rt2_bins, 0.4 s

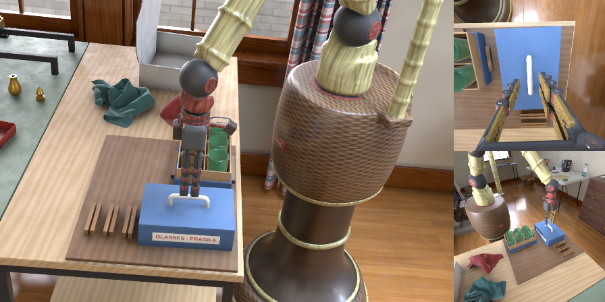R 568 239 911, 0 0 -100, 33 94 0, 40. Camera 928 1211 1729, -34 -75 -57, -93 35 11

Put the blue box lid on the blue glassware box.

0 128 129 106 128 128 128 240
